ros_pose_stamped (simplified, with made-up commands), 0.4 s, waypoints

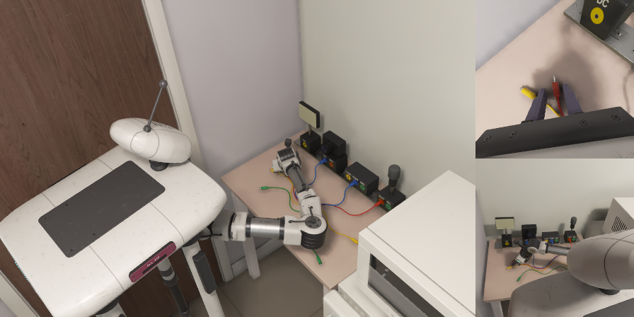R 748 113 16, 36 43 -83, 77 -64 1, 32. Base. Camera -215 -918 1378, 43 61 -67, 73 -67 -14
pose: {position: {x: 0.7481, y: 0.1128, z: 0.0156}, orientation: {x: -0.864, y: -0.408, z: -0.267, w: 0.121}}
gripper: {position: 0.0317}
base: {forward: 0.0000, left: 0.0000, turn_left: 0.000}

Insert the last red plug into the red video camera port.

pose: {position: {x: 0.7481, y: 0.1128, z: 0.0127}, orientation: {x: -0.865, y: -0.408, z: -0.266, w: 0.121}}
gripper: {position: 0.0000}
base: {forward: 0.0001, left: 0.0000, turn_left: 0.000}
